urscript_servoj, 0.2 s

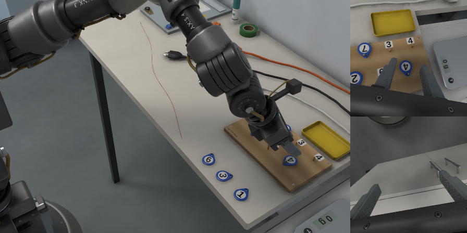R joints 131 -17 -122 76 -53 48 -172, 504 85 118, 0 0 -100, 0 100 0, 110. L joints -45 136 12 82 -54 -2 3, 568 686 77, 26 56 -79, 91 -42 0, 44. Torso joints 604. Camera 954 127 755, -61 39 -69, 54 84 -1
servoj([2.2824, -0.2989, -2.1377, 1.3247, -0.9300, 0.8388, -3.0072]) # right
rq_move(0) # right
servoj([-0.7770, 2.3693, 0.2091, 1.4397, -0.9362, -0.0389, 0.0608]) # left
rq_move(153) # left
set_torso([0.604])

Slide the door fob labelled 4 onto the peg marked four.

servoj([-0.8104, 2.3632, 0.2099, 1.4128, -0.9118, -0.0420, 0.0531]) # left
